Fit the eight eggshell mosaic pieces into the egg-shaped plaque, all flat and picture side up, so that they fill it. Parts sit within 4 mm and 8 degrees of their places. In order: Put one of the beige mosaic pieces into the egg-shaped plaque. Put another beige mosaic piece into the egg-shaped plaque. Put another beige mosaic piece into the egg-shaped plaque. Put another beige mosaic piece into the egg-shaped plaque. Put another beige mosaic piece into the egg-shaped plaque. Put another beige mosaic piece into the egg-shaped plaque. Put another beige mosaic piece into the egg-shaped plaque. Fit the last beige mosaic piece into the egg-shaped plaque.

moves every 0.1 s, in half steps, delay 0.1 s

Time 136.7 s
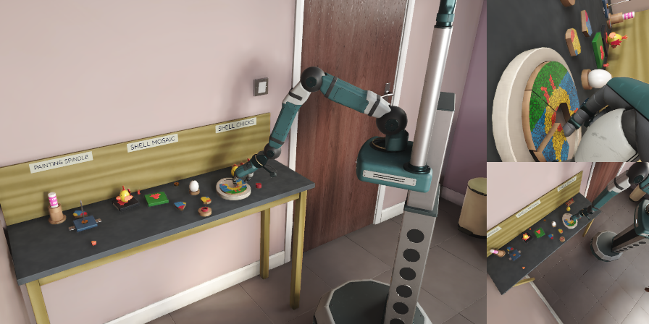C524 R497719679482583552406500466021t515521625i515570625m507544564e569593654

R503504497
R501508499
R500508500
hold
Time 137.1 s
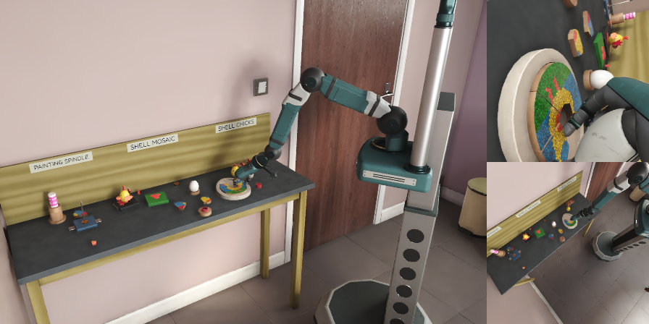C524 R497720679482583552406500466021t515521625i515570625m507544564e569594654

hold
hold
Rt500504499i500496499
Rt499500500i500499500
Rt500498500i500502500
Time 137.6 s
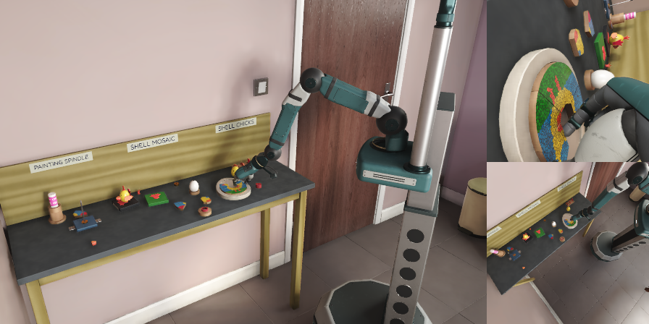C524 R497721679482583552406500466022t515521625i515571625m507544564e569594654

Rt500498500i500503500
Ri500502500
Rm500500502
Rt500501500m500499505
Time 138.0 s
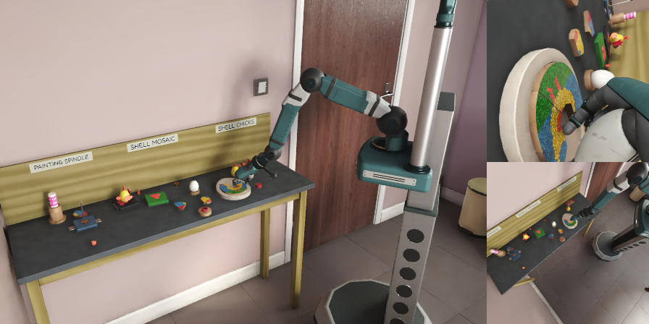C524 R497721679482583552406500466025t515519625i515573625m507544564e569594654

Rm500500506
Rm500500506
Rm500500505
hold
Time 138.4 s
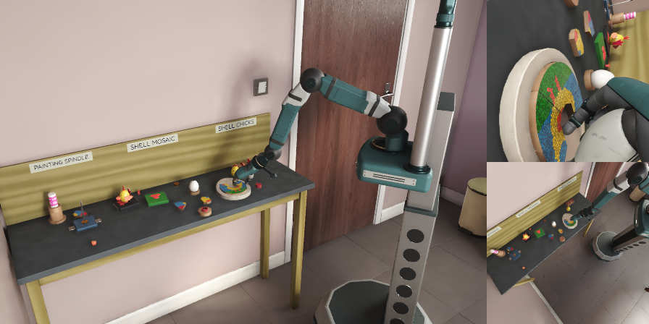C524 R497721679482583552406500466024t515520625i515574626m507544572e569594654

R500500500502498496500
R501502501503494489500
R500502503503494489500
R501500504
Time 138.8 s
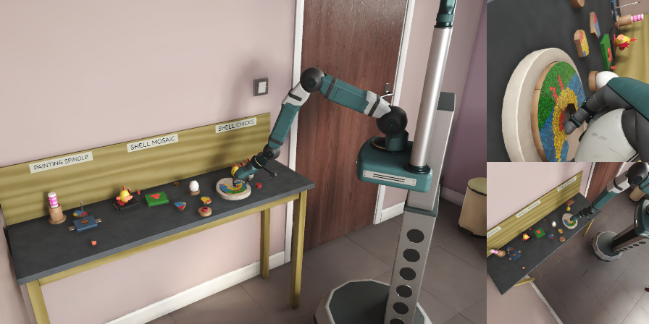C524 R498721679484583553407505464024t515520625i515574626m507544574e569594654

R503496503
R500492500
R499484499
R500476500
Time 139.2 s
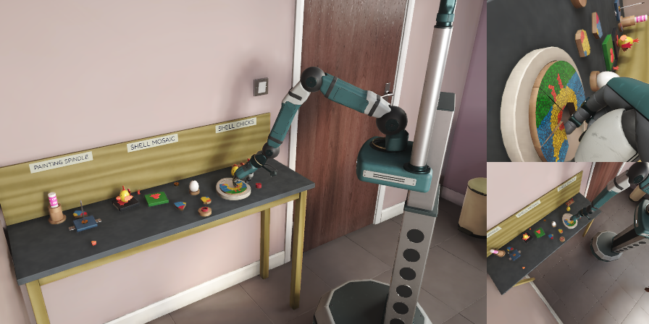C524 R498720679485583553407507463024t515520625i515574626m507544574e569593654

R504476504499502499500
R511480509
R518482513497506497500
R526484519493510496500
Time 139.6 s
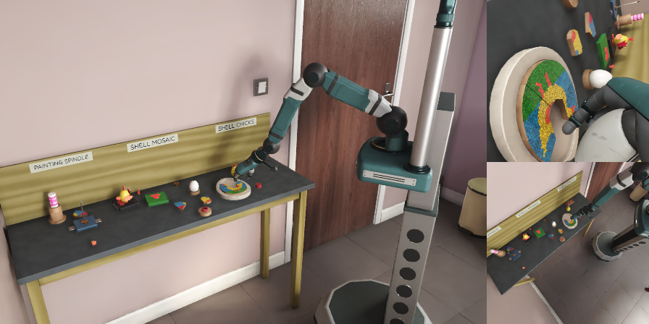C524 R499715680486584553407507464024t515520625i515574626m507544574e571589654

R539484529490516496500
R556484538486524494500
R564484547483528494500
R568488548483530494500
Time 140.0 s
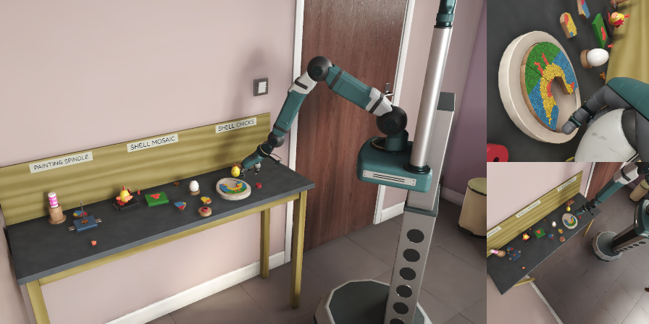C524 R509712687497589546403508478024t515520625i515574626m507544574e575584657

R567494550485532495500
R565496548485532495500
R563498545483532497500
R560498545484532498500
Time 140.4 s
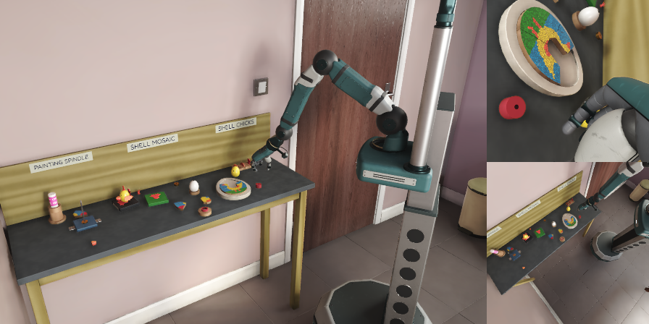C524 R524711696510593534401510500024t515520625i515574626m507544574e582579663

R558500544486532500500
R557500542486532500500
R547498538489528500500
R538500528492522500500
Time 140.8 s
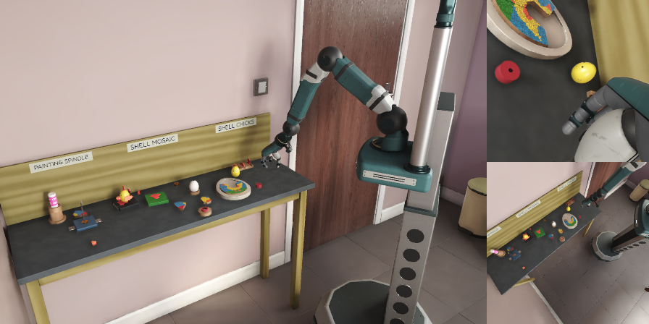C524 R535711705517596521403512522024t515520625i515574626m507544574e587577669

R525500518494514500500
hold
hold
R500500503500500500500
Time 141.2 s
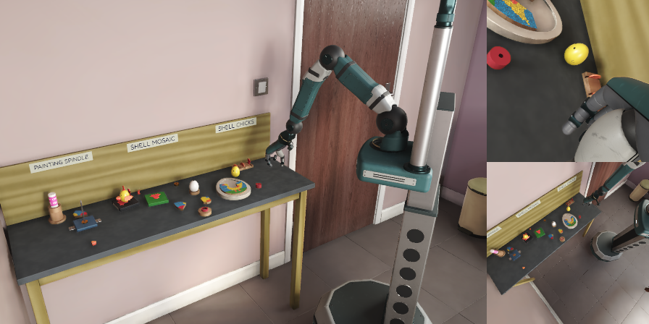C524 R540711707518597516406513530024t515520625i515574626m507544574e589576671

hold
B500500502
B500500508
B500500518
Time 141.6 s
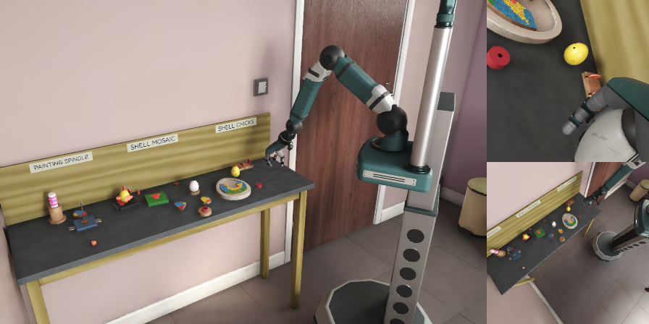C524 R539711707518597516405513530024t515520625i515574626m507544574e589576671

B500500529
R500500497 B500500538
B500500546
R499500499 B500500554
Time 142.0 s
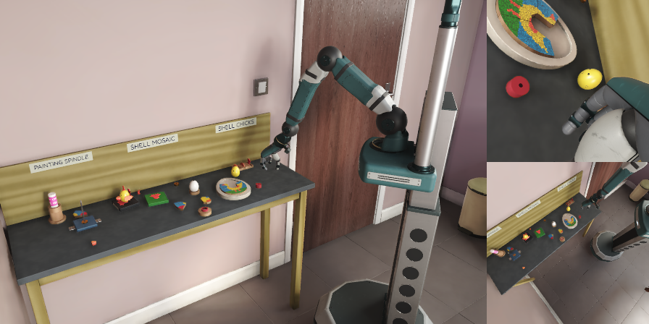C524 R532711696517597518403513521024t515520625i515574626m507544574e586576666

B500500561
B500500567
B500500572
B500500576
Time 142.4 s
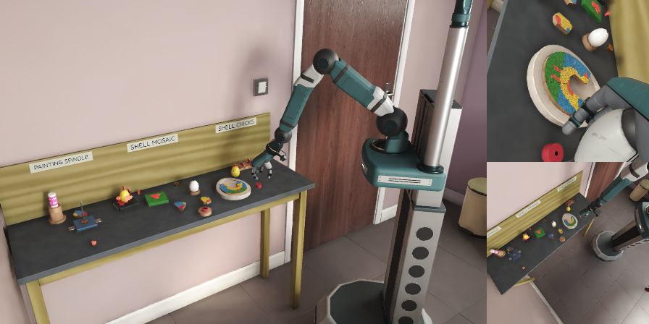C524 R521711671513597520401513502024t515520625i515574626m507544574e580576652

B500500579
R500500497 B500500580
B500500581
B500500580
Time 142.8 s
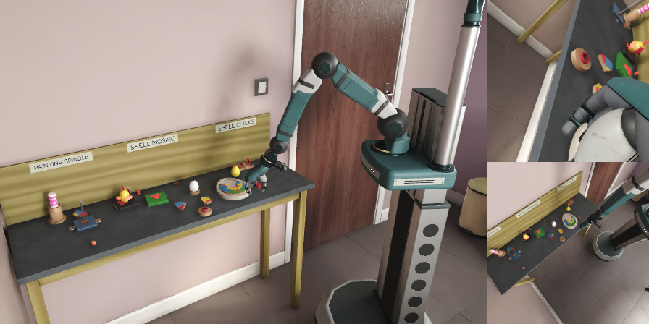C524 R514711637508597523403513479024t515520625i515574626m507544574e576576633

B500500579
B500500575
B500500571
B500500566
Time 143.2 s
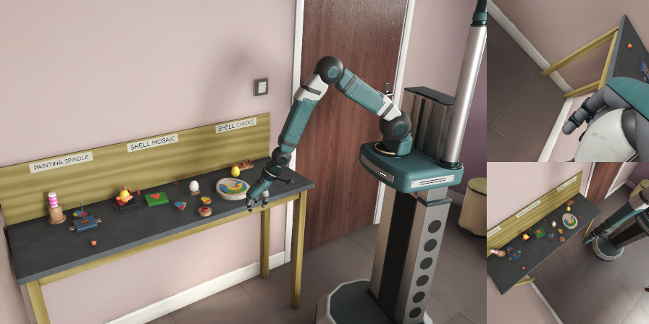C524 R515711603502597524411513457024t515520625i515574626m507544574e576576614

R500500500 B500500559
B500500552
R500500503 B500500544
B500500535
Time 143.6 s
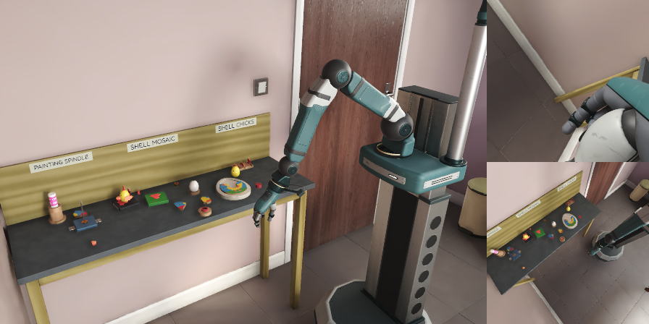C524 R521711579498597524420513442024t515520625i515574626m507544574e579576599

B500500526
B500500517
R499500501
B504500501
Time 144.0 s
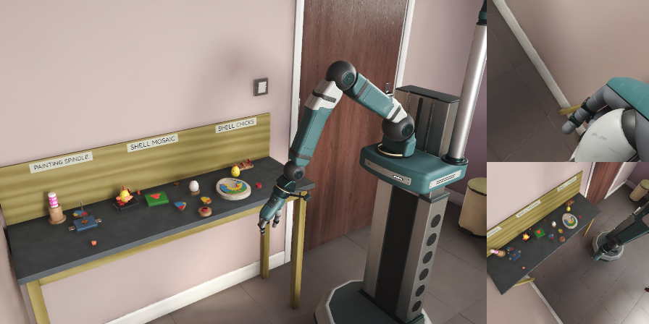C524 R525711570496597524424513436024t515520625i515574626m507544574e582576593

B513500499
B524500500
B534500500
B542500500
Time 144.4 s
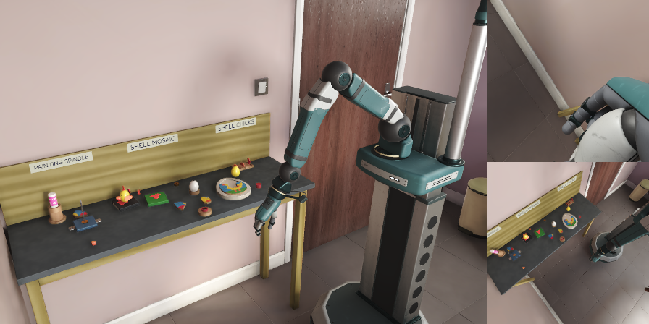C524 R519711566496597524424513436024t515520625i515574626m507544574e578576590

B550500500
B556500500
B561500500
B565500500
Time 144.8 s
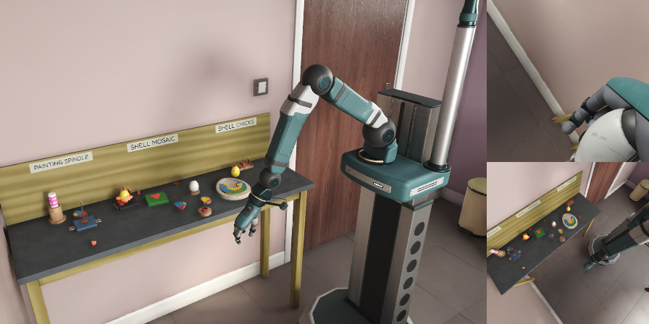C524 R500711554496597524424513436024t515520625i515574626m507544574e560576578

B568500500
B569500500
B568500500
B564500500
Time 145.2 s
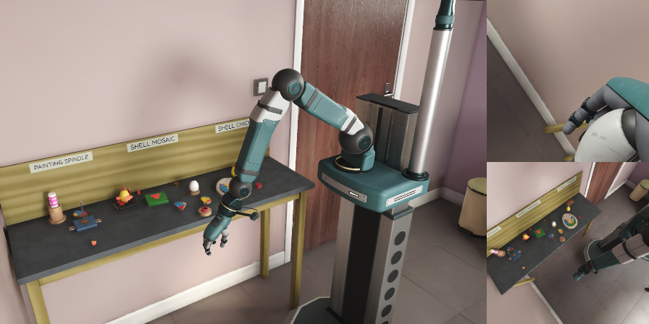C524 R475711538496597524424513436024t515520625i515574626m507544574e536576562

B561500500
B556500500
B548500500
B540500500
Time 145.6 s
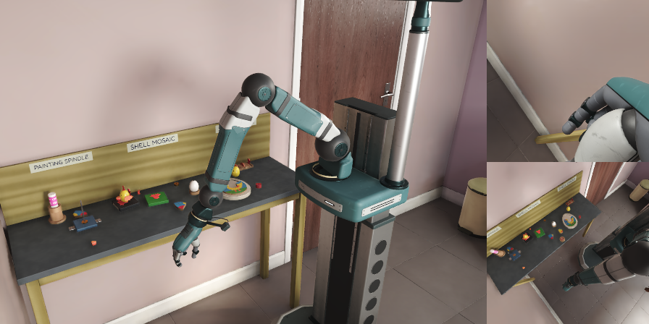C524 R453711524497597524424513436024t515520625i515574626m507544574e513576548

B532500500
B523500500
B513500500
hold
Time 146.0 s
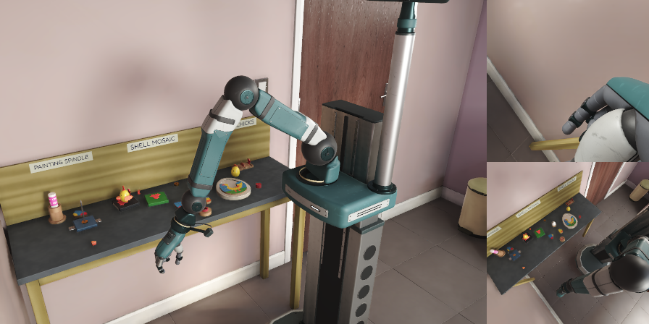C524 R443711517497597524424513436024t515520625i515574626m507544574e501576540

hold
hold
hold
hold
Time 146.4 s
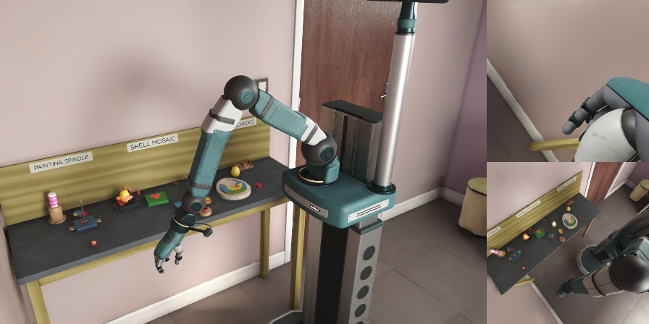C524 R443711517496597524424513436024t515520625i515574626m507544574e500576539

hold
R501500516497508497500t500496500i500504500
R498500532496518496500t500493500i500507500
R496500548492526494500
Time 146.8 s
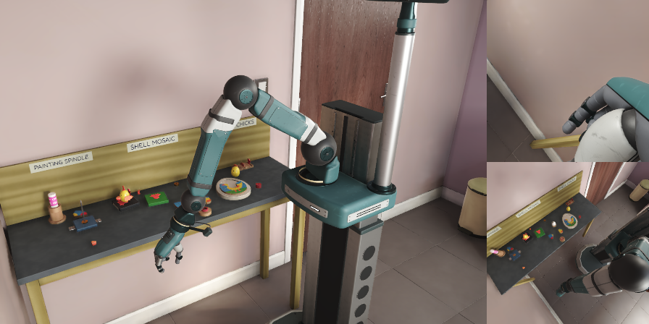C524 R443711519499597523421513440027t515518625i515576626m507544574e500576540

R499498557490530493500
R500498561490534493500
R499500562490534493500
R496500562492534494500
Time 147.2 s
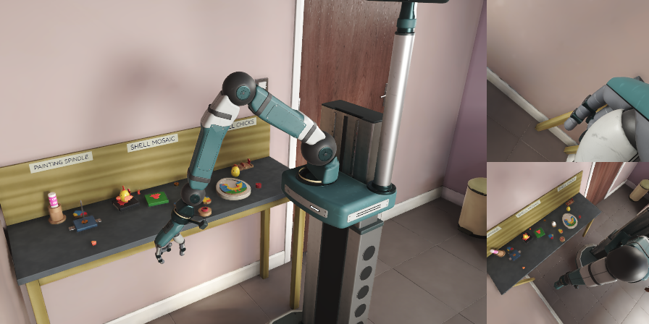C524 R443711531508598516410514459034t515513625i515581626m507544574e499575546

R497500561490534496500
R499500559490534496500
R499500559490534496500
R499500559489536497500
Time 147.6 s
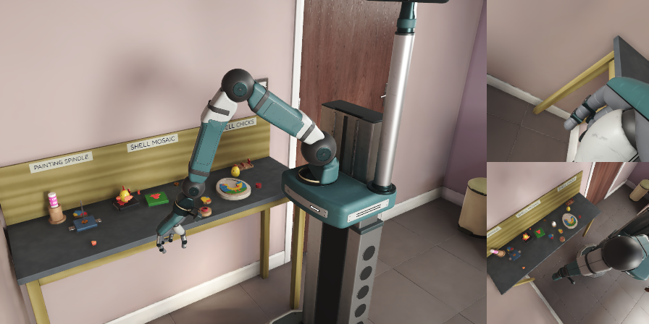C524 R442711542515599505403516482034t515513625i515581626m507544574e498574553

R499500559490536498500
R500500558490534498500
R500500558490534498500
R500500558489534500500
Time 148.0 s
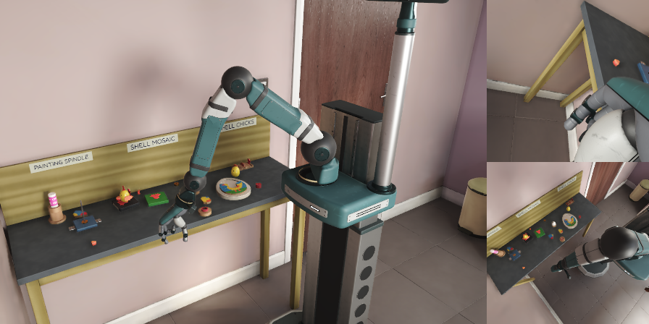C524 R442711554517598493402517507034t515513625i515581626m507544574e497574560

R502500559490534501500
R503500558490534501500
R502500559490534501500
R502500559489534503500
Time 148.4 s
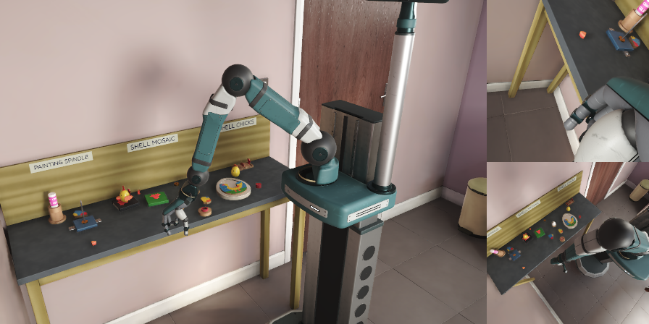C524 R442711566513597481407518531034t515513625i515581626m507544574e497574567

R502500559490536504500
R504502560490534504500
R504502560490534504500
R503500561490534504500
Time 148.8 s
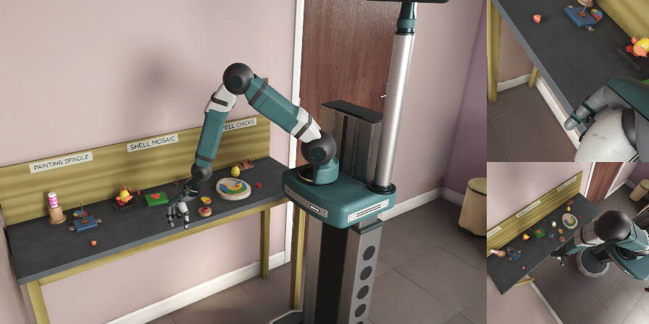C524 R441711577504595471417520552034t515513625i515581626m507544574e498574574

R501500562490534507500
R503500564491534508500
R506500564491534508500
R504502565491534508500
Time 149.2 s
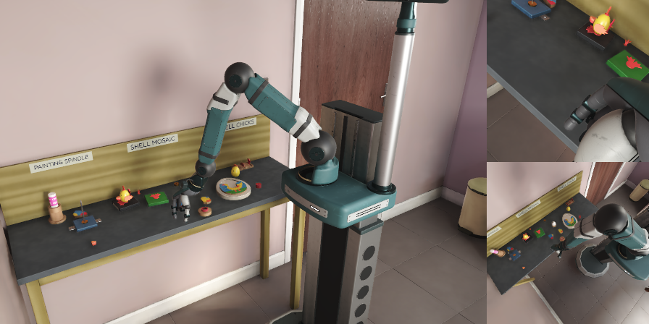C524 R441711590491593464432521571034t515513625i515581626m507544574e499575581

R506504567491534508500
R506504569493534510500
R506506569491534511500
R506508572491534511500
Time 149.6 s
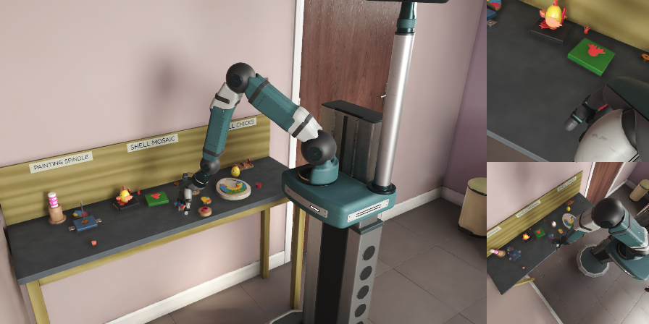C524 R441711604475589462451522584034t515513625i515581626m507544574e500577589

R505510575493534513500
R505514578494532514500
R507516579494532514500
R505518581494532514500
